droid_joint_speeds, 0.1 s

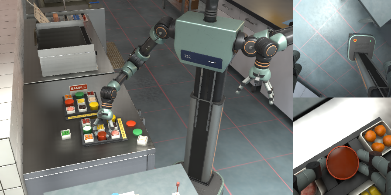R joints -11 37 94 43 -50 77, 479 -407 42, 51 12 -85, 22 -98 0, 44, tips 0 -31 146, 12 30 146, -12 31 146. L joints 13 121 139 -60 77 -48, 314 326 442, 0 0 -100, 0 -100 0, 126, tips 0 75 145, 12 -74 147, -12 -74 147. Torso joints 890. Base. Camera 1633 475 1226, -74 -39 -55, -47 88 2

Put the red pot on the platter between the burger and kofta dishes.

[0.00, 0.00, 0.00, 0.00, 0.00, 0.00, 0.76, 0.000, -0.019, 0.007, 0.000, 0.011, 0.006, 0.000, 0.018, 0.006, 0.00, -0.01, 0.00, 0.00, 0.01, 0.00, 0.00, 0.000, 0.000, 0.000, 0.000, 0.000, 0.000, 0.000, 0.000, 0.000, 0.000, 0.000, 0.000, 0.00]
